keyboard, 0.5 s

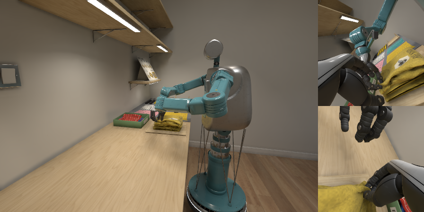R -11 360 1120, 7 100 5, -84 8 -53, 0, tips 15 41 123, 21 56 124, 4 56 124. L 21 292 1007, -3 87 50, 6 50 -86, 47, tips 15 -16 124, 21 -78 126, 4 -78 125. Base. Camera 1220, 0 22 98, 100 -1 0

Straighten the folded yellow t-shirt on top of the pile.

R> a6 r6 s4 z25 thumb -1 -25 5 index 1 19 3 middle 0 13 2
